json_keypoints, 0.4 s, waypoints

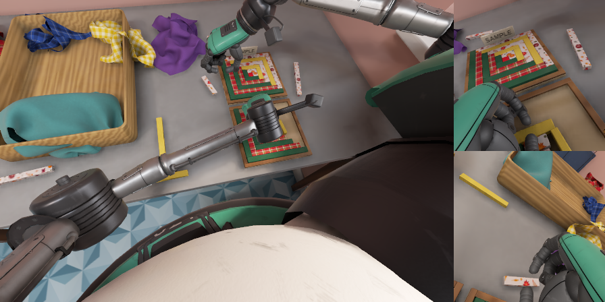R 472 -226 84, -1 0 -100, 37 93 0, 10, tips 17 29 107, 18 64 107, 6 44 74, -10 41 66, -22 39 59. L 315 -306 13, -11 -37 -92, -97 24 2, 6, tips 18 -32 106, 18 -60 108, 7 -45 62, -10 -43 56, -22 -41 51. Base. Head -27 61. Camera 109 -31 492, 32 -23 -92, -46 -89 6
{"right": {"points": [472.4, -226.3, 203.9, 466.3, -239.7, 83.8, 477.1, -212.2, 83.9], "thumb": [17.3, 29.3, 106.6], "index": [17.6, 64.0, 107.4], "middle": [5.9, 43.6, 73.8], "ring": [-9.8, 40.5, 65.8], "little": [-21.7, 39.5, 59.4]}, "left": {"points": [327.4, -262.1, 123.9, 302.1, -302.8, 13.1, 327.2, -309.0, 12.7], "thumb": [17.8, -31.9, 106.4], "index": [18.1, -60.0, 108.4], "middle": [6.6, -45.4, 62.3], "ring": [-10.5, -42.9, 55.9], "little": [-22.0, -41.4, 51.1]}, "base": [0.0, 0.0, 0.000], "head": [-0.478, 1.058]}

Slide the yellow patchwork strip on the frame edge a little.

{"right": {"points": [472.4, -226.0, 203.8, 466.4, -239.3, 83.8, 477.1, -212.2, 83.8], "thumb": [17.1, 28.9, 107.3], "index": [17.3, 63.6, 107.3], "middle": [5.8, 43.9, 74.2], "little": [-21.4, 39.7, 59.4]}, "left": {"points": [327.6, -262.1, 124.0, 300.4, -302.3, 13.3, 329.1, -309.4, 12.8], "thumb": [17.7, -29.5, 106.5], "index": [17.9, -64.3, 107.5], "middle": [6.7, -45.0, 69.4], "ring": [-10.4, -40.2, 63.7], "little": [-21.0, -39.4, 56.1]}}
